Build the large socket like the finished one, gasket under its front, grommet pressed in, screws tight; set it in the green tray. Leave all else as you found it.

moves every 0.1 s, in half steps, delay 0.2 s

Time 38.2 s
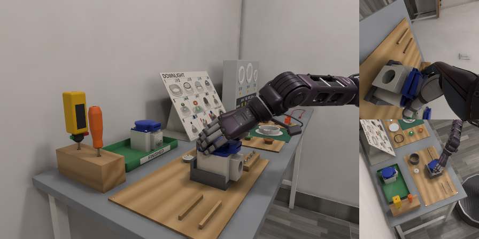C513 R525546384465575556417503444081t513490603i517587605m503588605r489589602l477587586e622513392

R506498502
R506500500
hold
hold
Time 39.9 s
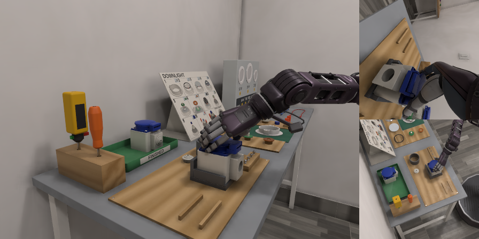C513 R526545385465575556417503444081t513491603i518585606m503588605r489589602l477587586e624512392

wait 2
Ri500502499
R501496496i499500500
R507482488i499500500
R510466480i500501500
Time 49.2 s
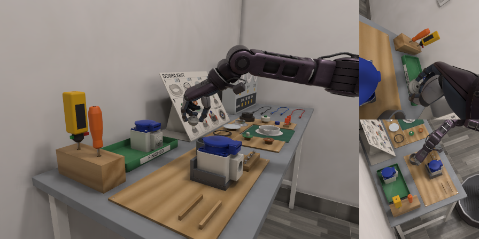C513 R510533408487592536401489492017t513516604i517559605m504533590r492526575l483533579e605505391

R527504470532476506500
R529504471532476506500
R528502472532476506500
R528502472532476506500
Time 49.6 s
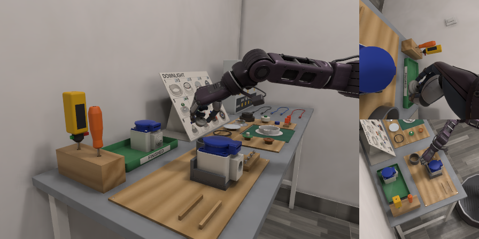C513 R516534403476581553404489473017t513516604i517559605m504533590r492526575l483533579e614507392

R528504472532476506500
R528504472532476506500
R528502472532476506500
R528502472532476506500
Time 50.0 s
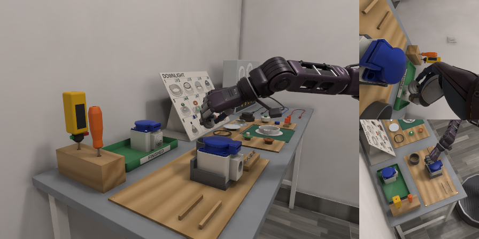C513 R521534398463566565411493456017t513516604i517559605m504533590r492526575l483533579e623509392

R528504472532476506500
R527504474532476506500
R527504474532476506500
R529504475534476507500
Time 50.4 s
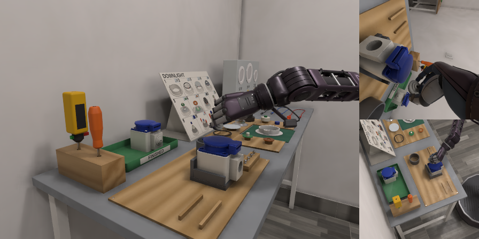C513 R526534393449549570419501441017t513516604i517559605m504533590r492526575l483533579e631512391

R529504477534476507500
R529504477532476506500
R527504476532476506500
R527504474532476506500
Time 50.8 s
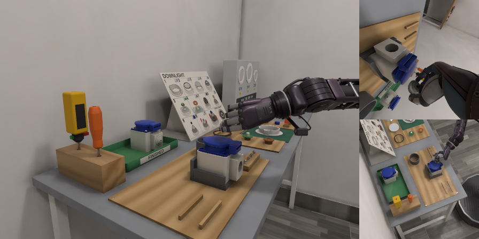C513 R532534389435530570430513430017t513516604i517559605m504533590r492526575l483533579e640514389

R527502476532476506500
R527502476532476506500
R527508476532476506500
R530526469528480505500
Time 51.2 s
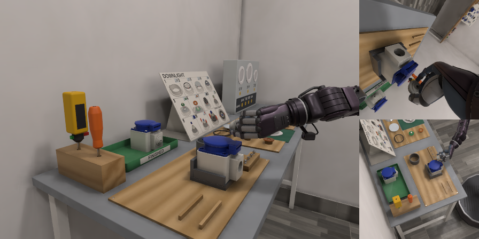C513 R537534384423512563441526423017t513516604i517559605m504533590r492526575l483533579e648514386

R531544461522484504500
R527560455512490503500
R521564457
R509558471
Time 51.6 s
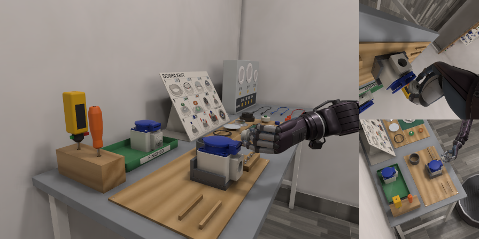C513 R543542376416500555449537422017t513516604i517559605m504533590r492526575l483533579e655520382

R499546487
R495526496502500501500
hold
hold
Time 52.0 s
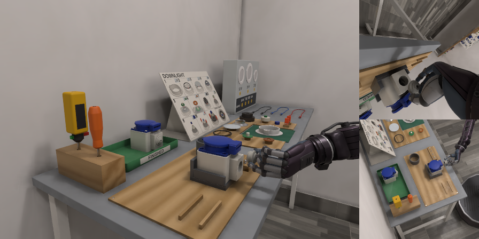C513 R544551373416500554450537422017t513516604i517559605m504533590r492526575l483533579e655528380

hold
R498500499
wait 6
R494510500500508500500
R488522502500516500500
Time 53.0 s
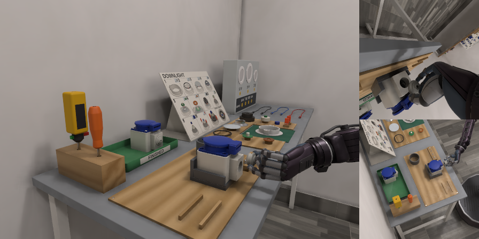C513 R544551373416499554449537422017t513516604i517559605m504533590r492526575l483533579e655529379

R487528501501518498500
R488524502501516498500
R488514502500512500500
R490508504
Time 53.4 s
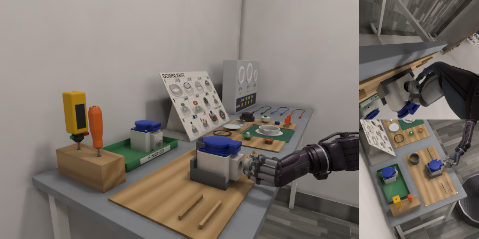C513 R542556374422500563442538428018t513516604i517560605m504533590r492526575l483533579e652535379

R490504504
hold
R494498498
R495498496
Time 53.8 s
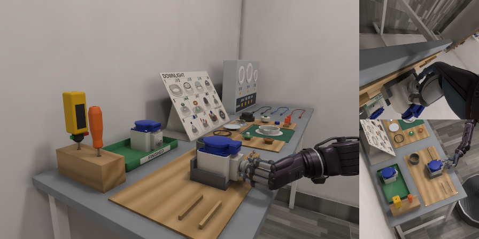C513 R540557375424500565440537430018t513516605i517560606m504533590r492526575l483533579e650538379

R495500496
R497500497500496500500
R497500501501490498500
R499500504501486498500
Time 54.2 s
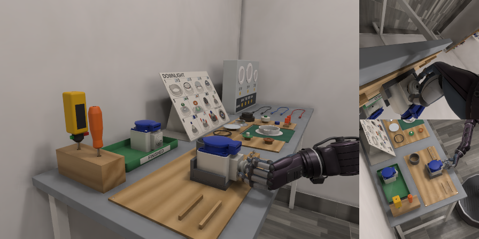C513 R539557374423500564440537429019t513515605i517560606m504533590r492526575l483533579e650538379

R498500506500482500500
R498500506500482500500
R498498506
hold
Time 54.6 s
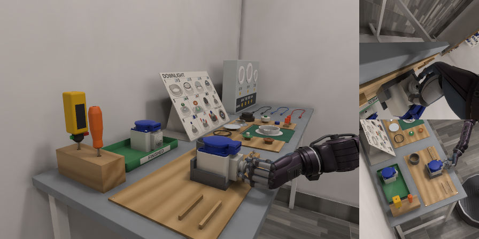C513 R539557375417500555449538423019t513515605i517560606m504533590r492526575l483533579e651533380

hold
hold
hold
Rt500487500i500513500m500505507
Rt500481500i499517500
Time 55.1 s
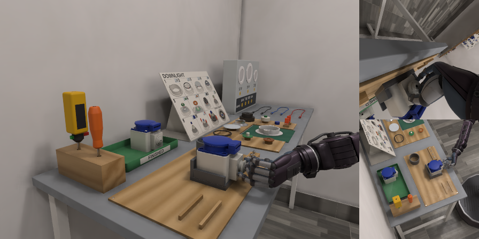C513 R539557376416500554450538422019t513515605i517560606m504533590r492526575l483533579e651532381

Rt500483499i499517499
Rt500495499i500506499m500503503
Rt499502500i501498500m500501501
Rt499505500i501495500
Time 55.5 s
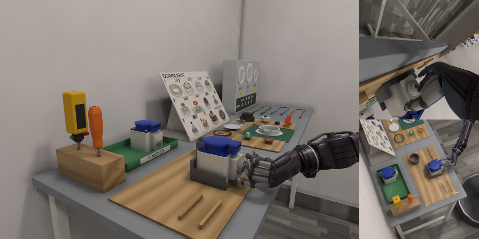C513 R539557376416500554450538422047t513498604i516578605m504538598r492526575l483533579e651532381

Rm499499499
Ri500498500
Rt500501500
Rm501500500
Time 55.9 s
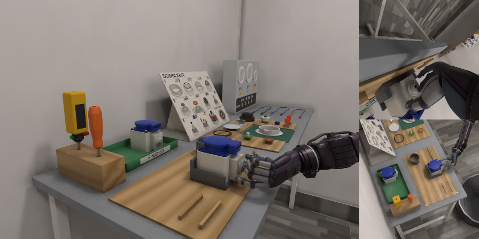C513 R539557376416500554450538422039t513503604i517573605m503537597r492526575l483533579e651532381

Rt500501500
Ri501500500
hold
R498500499
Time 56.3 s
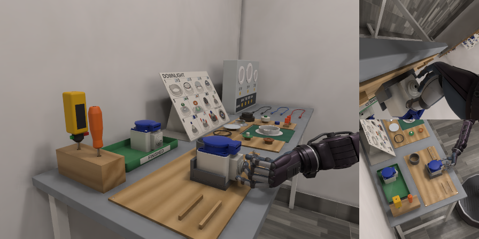C513 R539557376416500554450538422038t513504604i518573605m504537597r492526575l483533579e651532381

R496500500
R495500502
R492500503m499501501
R492500503m499502502
R491500505m499503503
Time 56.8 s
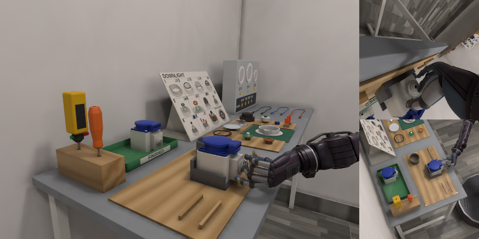C513 R538557376416500554450538422038t513504604i518573605m504536596r492526575l483533579e650532381

R491500505m499504504
R491502507m499505506
R488502508m500507506
R487502510m500509507
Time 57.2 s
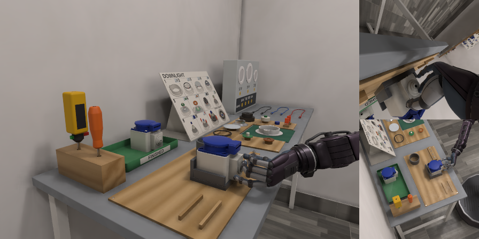C513 R538556376416500554450538422037t513504604i518573605m504536596r492526575l483533579e649532381

Rm501511508
R489506511m502512508
Rm502513508
Rm501514508
